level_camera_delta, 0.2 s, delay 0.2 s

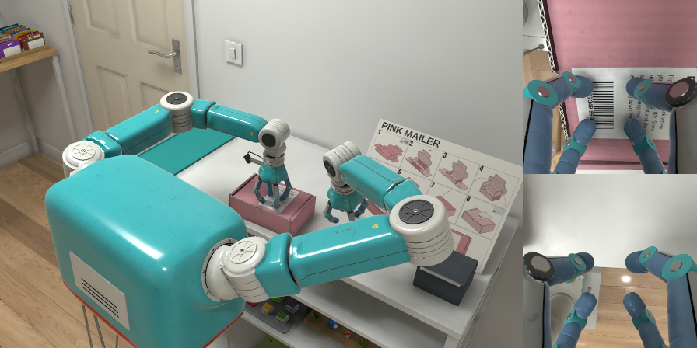R 222 798 984, 17 95 27, 22 23 -95, 38, tips 0 -26 123, 26 0 123, 0 26 123, -26 0 123. L 42 884 1173, 0 100 -1, -20 0 98, 40, tips 0 27 123, 27 0 123, 0 -26 123, -26 0 123. Base. Camera 968, 1 56 83, 100 -1 0

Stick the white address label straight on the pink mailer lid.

R518496492495500502501t500500500m500501500r500500500 L443458538506508497501t500500500i500500500m500500501r499500500 B500500500
